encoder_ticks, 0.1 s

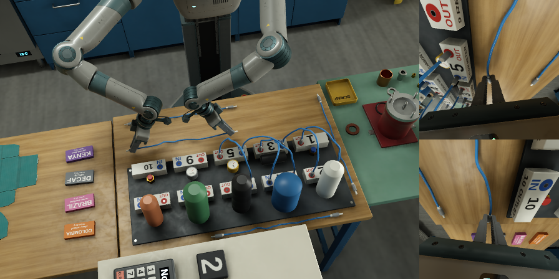R joints 78 50 -110 108 59 -88 -16, 535 -406 852, 3 -44 -90, 99 -11 9, 11. L joints 84 -6 -118 84 82 -93 19, 537 -5 864, 9 51 -86, -95 -20 -22, 12. Torso joints 794. Base. Camera 1499 -174 2326, -54 5 -84, 16 99 -5
2939,2616,793,3281,2721,1045,1869,11,3002,1976,702,3000,2983,995,2260,12,794,0,0,2048

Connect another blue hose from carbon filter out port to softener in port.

2945,2666,838,3283,2756,1113,1873,0,3028,1989,730,3034,2968,1020,2403,0,794,0,0,2048
